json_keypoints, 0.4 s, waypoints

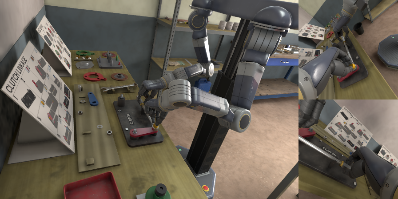R 430 -15 47, 46 -1 -89, 89 -1 46, 10, tips 16 25 125, 16 57 124, 7 45 63, -10 43 56, -22 42 51. L 434 181 74, 1 -3 -100, 1 100 -3, 3, tips 15 -38 124, 24 -56 125, 6 -56 125, -10 -40 66, -22 -40 59. Base. Camera 741 694 527, -38 -77 -51, -92 36 15
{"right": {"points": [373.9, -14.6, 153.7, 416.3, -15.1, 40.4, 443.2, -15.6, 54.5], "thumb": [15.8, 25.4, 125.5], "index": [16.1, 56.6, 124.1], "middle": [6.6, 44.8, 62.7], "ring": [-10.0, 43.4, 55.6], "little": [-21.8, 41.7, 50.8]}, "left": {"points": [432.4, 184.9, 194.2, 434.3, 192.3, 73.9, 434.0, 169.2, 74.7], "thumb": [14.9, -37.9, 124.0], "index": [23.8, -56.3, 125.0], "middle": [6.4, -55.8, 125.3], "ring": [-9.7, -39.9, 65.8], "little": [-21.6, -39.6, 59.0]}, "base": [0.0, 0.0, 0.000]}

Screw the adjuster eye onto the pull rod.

{"right": {"points": [375.5, -13.7, 151.0, 412.3, -14.3, 35.2, 446.9, -14.9, 52.6], "thumb": [15.7, 21.0, 124.4], "index": [15.5, 66.1, 124.4], "middle": [6.6, 43.3, 65.7], "ring": [-10.0, 40.9, 58.6], "little": [-21.4, 39.7, 52.8]}, "left": {"points": [433.5, 184.9, 183.5, 433.4, 197.0, 63.2, 433.1, 166.9, 63.9], "thumb": [14.9, -37.7, 124.0], "index": [23.3, -55.4, 125.7], "middle": [7.4, -69.7, 132.1], "ring": [-9.7, -39.8, 65.8], "little": [-21.0, -39.7, 58.6]}, "base": [0.1, 0.1, 0.000]}
